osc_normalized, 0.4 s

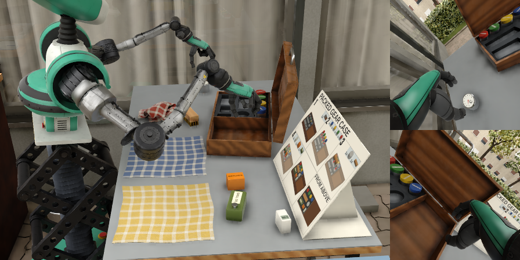R 596 -273 978, 14 -3 -99, 97 -20 14, 48, tips 15 15 125, 24 78 126, 7 79 126, -10 40 66, -22 39 59. L 645 310 957, 4 -1 -100, -96 27 -5, 64, tips 15 -7 124, 24 -86 125, 6 -87 125, -10 -41 66, -22 -39 59. Base. Camera -50 -1663 1702, 28 84 -46, 94 -33 -3

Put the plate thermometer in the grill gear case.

[-0.216, -0.426, 0.011, 0.001, -0.014, 0.019, -0.01, 0.000, 0.000, 0.000, 0.000, 0.000, 0.000, 0.000, 0.000, 0.000, 0.000, 0.000, 0.000, 0.000, 0.000, 0.000, 0.014, -0.007, -0.059, 0.000, 0.000, 0.000, -0.38, 0.000, 0.008, 0.000, 0.000, 0.000, 0.000, 0.000, 0.000, 0.000, 0.000, 0.000, 0.000, 0.000, 0.000, 0.000, 0.000, 0.000, 0.000]
